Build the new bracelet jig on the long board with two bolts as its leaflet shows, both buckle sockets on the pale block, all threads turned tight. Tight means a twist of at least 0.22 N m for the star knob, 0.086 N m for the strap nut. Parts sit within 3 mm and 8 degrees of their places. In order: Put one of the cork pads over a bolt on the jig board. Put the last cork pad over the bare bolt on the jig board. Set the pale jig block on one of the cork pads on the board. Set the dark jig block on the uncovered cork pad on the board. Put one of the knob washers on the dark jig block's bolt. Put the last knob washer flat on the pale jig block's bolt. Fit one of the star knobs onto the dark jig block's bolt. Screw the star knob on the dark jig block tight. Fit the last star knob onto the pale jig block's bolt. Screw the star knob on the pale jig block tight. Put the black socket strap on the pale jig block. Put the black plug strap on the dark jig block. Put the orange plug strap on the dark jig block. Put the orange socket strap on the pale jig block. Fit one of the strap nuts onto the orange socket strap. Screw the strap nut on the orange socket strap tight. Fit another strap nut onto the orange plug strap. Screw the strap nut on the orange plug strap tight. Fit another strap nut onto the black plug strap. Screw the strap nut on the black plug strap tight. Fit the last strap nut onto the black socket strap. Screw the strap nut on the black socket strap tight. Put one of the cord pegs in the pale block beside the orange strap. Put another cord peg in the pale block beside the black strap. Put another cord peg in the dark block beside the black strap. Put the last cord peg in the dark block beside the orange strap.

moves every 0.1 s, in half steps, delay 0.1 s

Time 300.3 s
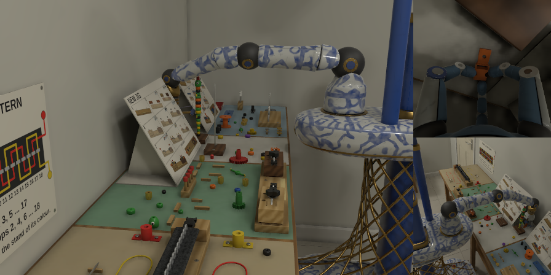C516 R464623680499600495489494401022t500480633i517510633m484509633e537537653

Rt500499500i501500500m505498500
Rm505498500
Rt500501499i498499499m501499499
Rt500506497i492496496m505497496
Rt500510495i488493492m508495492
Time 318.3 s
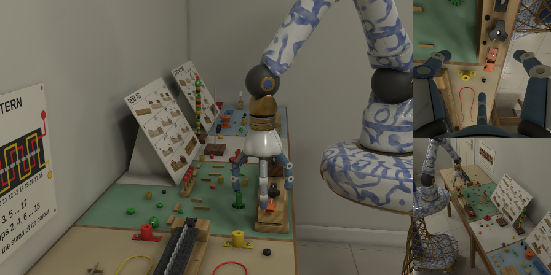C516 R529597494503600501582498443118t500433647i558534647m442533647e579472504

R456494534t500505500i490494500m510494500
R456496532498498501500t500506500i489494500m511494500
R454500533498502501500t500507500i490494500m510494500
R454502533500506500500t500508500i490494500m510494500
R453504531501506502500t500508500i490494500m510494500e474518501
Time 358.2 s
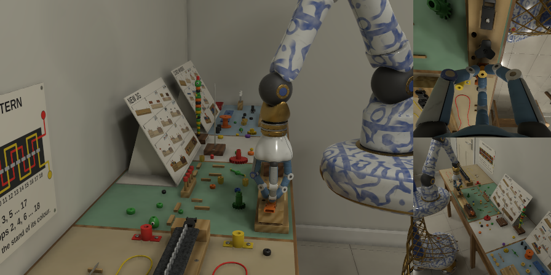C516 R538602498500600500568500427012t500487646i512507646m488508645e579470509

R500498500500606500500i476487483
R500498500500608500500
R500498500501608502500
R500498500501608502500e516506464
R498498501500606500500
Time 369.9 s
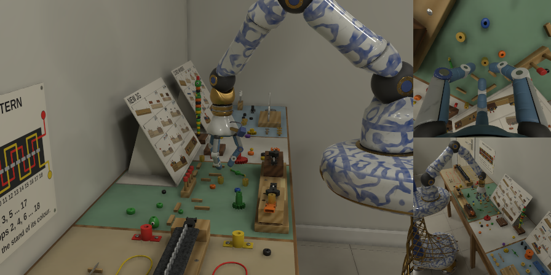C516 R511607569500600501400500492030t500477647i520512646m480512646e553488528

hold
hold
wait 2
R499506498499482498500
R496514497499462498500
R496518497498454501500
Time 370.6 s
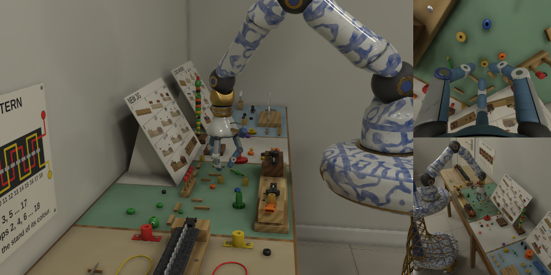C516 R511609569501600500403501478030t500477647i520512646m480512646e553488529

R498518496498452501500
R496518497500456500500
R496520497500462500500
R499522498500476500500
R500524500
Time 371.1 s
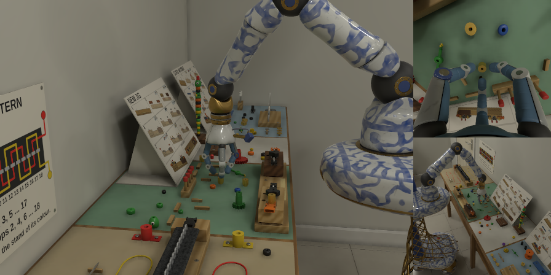C516 R510614568501600500417500444030t500477647i520512646m480512646e551490534

R500522500
R500520500
hold
R500502500
hold
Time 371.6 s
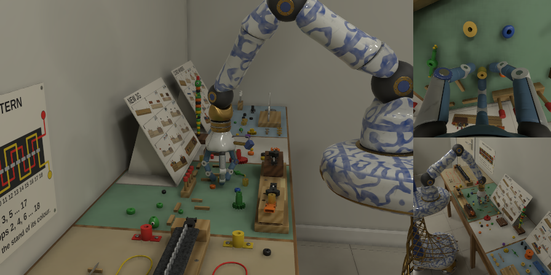C516 R510618568500600500417500444030t500477647i520512646m480511646e549493535

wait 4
Rt500506500i496498500m505497500
Rt500512500i491495500m509495500
Ri490494500m510494500
Rt500506500i496498500m505497500
Rt500502499i499499499m502499499
Rt500508496i492495495m509495495
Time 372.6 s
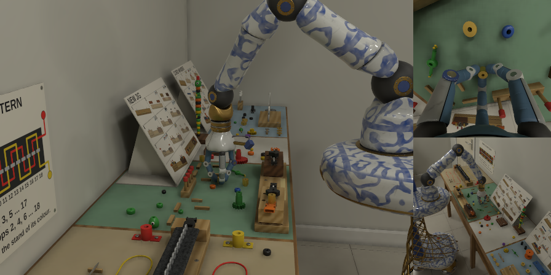C516 R510618568500600500417500444015t500486648i514508647m487508648e549492535

Rt500513493i484491491m516491490
Rt500516491i480488488m520488487
Ri480489488m520488487
hold
Ri481489488
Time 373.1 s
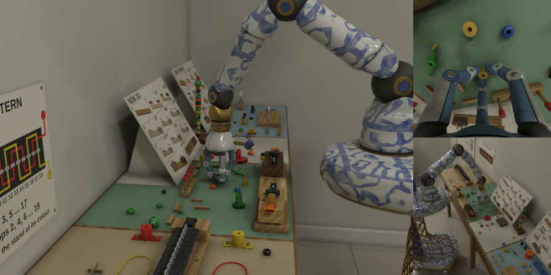C516 R510618568500600500417500444012t500488646i513508646m488508646e549493535

hold
hold
R500484500e505492493
R500468500e512482488
R503450501e521472488
R507440505500504500500e528466489
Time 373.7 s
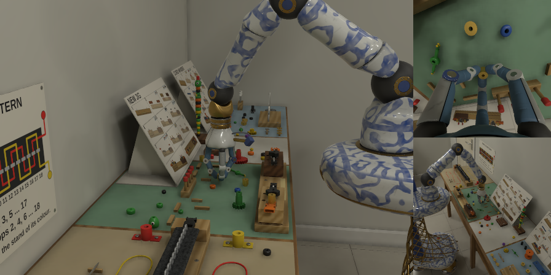C516 R510614568500600500417500444012t500488646i513508646m488508646e552489533

R534440519500522500500e536460496
R563448539500540500500e541458503
R580460551499552498500
R586470554499558498500
R588474555499560498500
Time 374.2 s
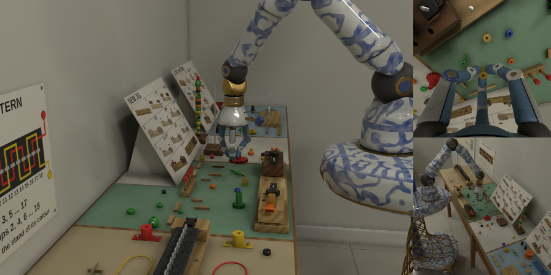C516 R524600577500600500404499473012t500488646i513508646m488507646e563478535

R590474554501560497500
R588474555501558497500
R588474553501558497500
R578480547499550498500
R559490536500538500500e507496510
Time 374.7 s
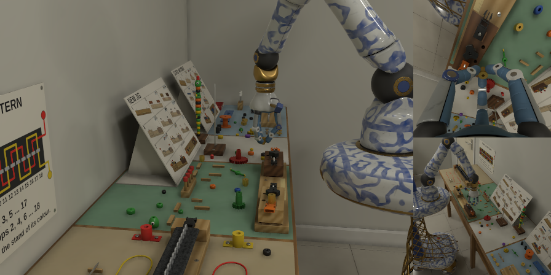C516 R549592591500600499404500528012t500488646i513508646m488507646e572471540

R533506522502522499500e492504506
R512518506501508497500e486510507
R503514501
hold
hold
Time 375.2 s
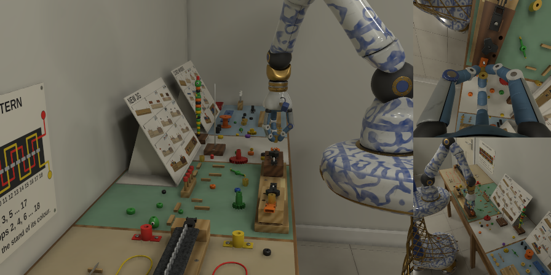C516 R555594595500600499409500541012t500488646i513508646m488507646e570473541

hold
hold
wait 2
R496514502
R494528501
R496526500
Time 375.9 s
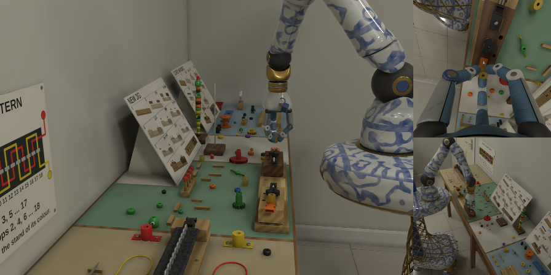C516 R555597596500600500409500541012t500488646i513508646m488507646e568474543

R500518500498500501500
R500514500
R500512500
hold
hold
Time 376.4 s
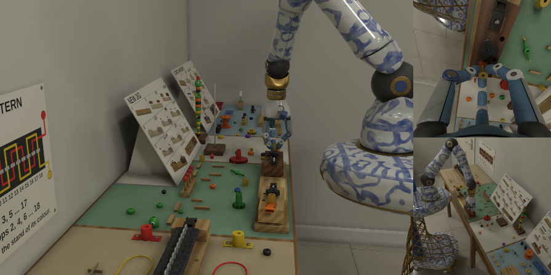C516 R554601595500600499409501541012t500488646i513508646m488507646e566476545

hold
hold
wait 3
R500506500t500507496i490495494m510493494
R500510500500502500500t500499500i499500500m501500500
R500506500500512500500t500501500i499500500m501500500
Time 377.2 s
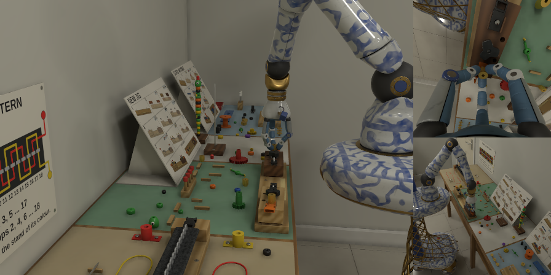C516 R554602595500600499409501541012t500487646i513508646m488507646e566477546

R500502500500526500500t500501500i499500500m501500500
R500502500500550500500
R500502500500572500500t500502499
R500502500500592500500e474518473
R499502498502602499500t500503499
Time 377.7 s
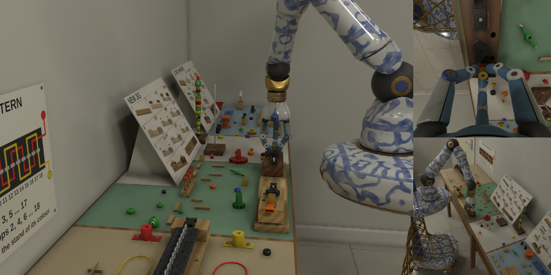C516 R554603595499600499437501578015t500486647i515508647m487508647e562480542

R497500499502608499500i497499499
R500500500500610500500t500504499m502498499
R500502500500610500500i496499499e471526472
R498502501500610500500t500504498
R498502501503608501500i495499498
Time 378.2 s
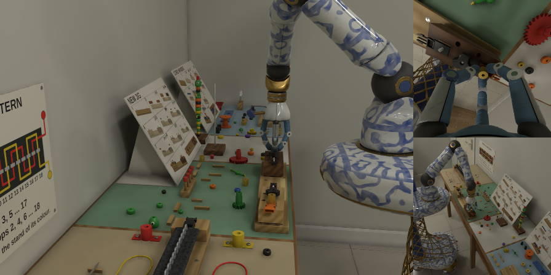C516 R554603595499600499536501593014t500487647i515508647m487508647e554486534

R499500503503610501500i495498498e475532470
R499500503500610500500m503498498
R499500503500610500500i495498498
R501500502500610500500t500505498m504498498e478534477
R501500502500610500500t500505497
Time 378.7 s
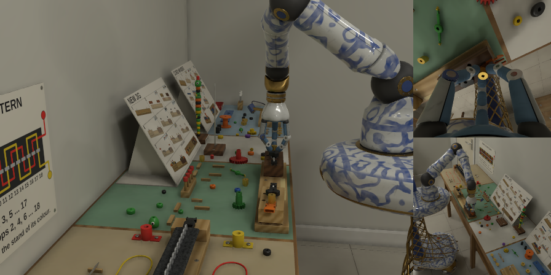C516 R553603595499600501599501515014t500487647i514508647m486508647e548495527

R501500502500610500500t500506497i495498497m505498498
R501502502500602500500i495497497e481532484
R500502500502562499500
R499502498502522499500t500507497m502494499
R499502498500504500500
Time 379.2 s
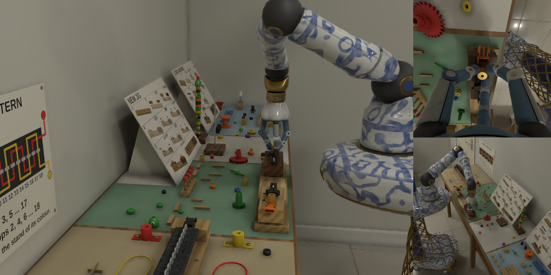C516 R554602595500600501579501439014t500486647i513507646m492513646e544501524

Rt500508497i495499498m500492499
Rt500505497i498501498m496493499
R500498500500498500500t500501497i501503499m492494499
R500494500500494500500i502503498m491494499
R499486498500482500500t500500497m490494500
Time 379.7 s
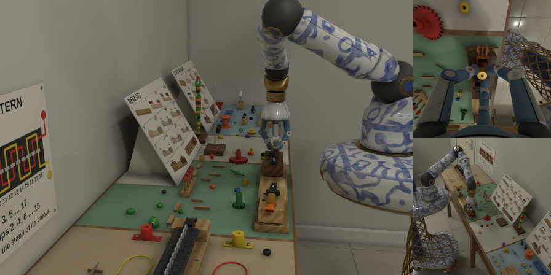C516 R554602596500600501580500440016t500485645i514509645m488511645e545500524

R501480497500470500500i503501501m491493500
R502486499500448500500t500499499i502500502m497499501
R501496502500426500500t500499501m501503501e512478512
R501500502499408498500t500496502
R500500500499398498500t500496503m502503501
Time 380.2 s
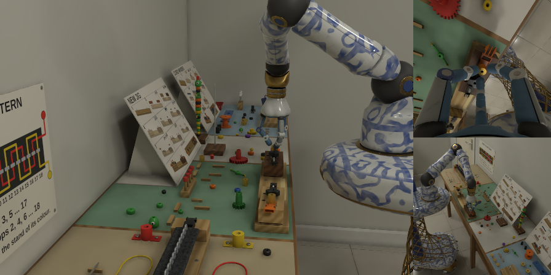C516 R554599595500600500600500493021t500484645i517510646m482509646e548494526

R499498498498392501500t500496502e523468520
R500498500498392501500
R500500500500390500500i501500501
R500500500500392500500
R500498500500394500500e525472524
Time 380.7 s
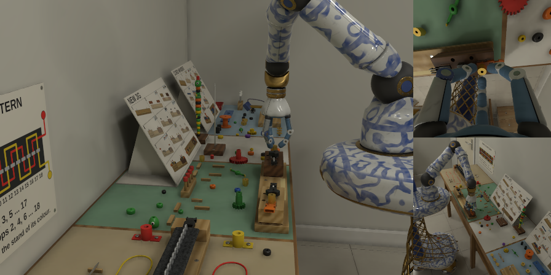C516 R554599595500600500556500583024t500480647i518510647m483510647e556485532

R500498500500392500500
R500500500500392500500
R500500500500394500500
R500498500500392500500e527480525
R500498500500392500500
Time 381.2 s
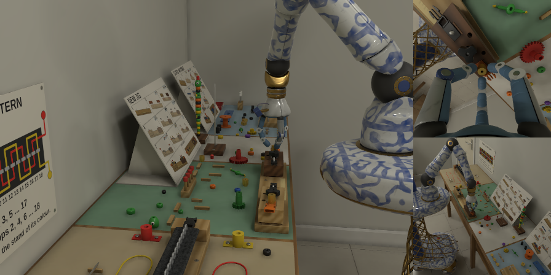C516 R554599595500600500457500590024t500480647i518510647m483510647e563478540

R500500500499390498500
R500500500499392498500
R500498500500392500500
R500498500500392500500e525488524
R500500500500392500500
